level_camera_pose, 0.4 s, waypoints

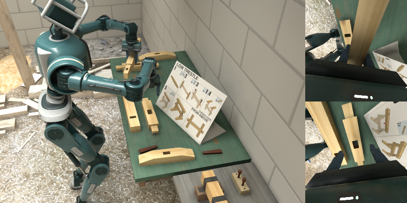R -19 1072 1441, 0 100 1, 97 0 22, 80. L -127 986 1675, -1 100 -2, 99 0 -14, 36. Base. Camera 1220, 0 61 79, 100 0 0
R495768610500600501597500522080 L468747669499600498599500486036 B500500500

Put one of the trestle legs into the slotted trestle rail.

R495796604500600501598500521080 L468746669499600499599500486000
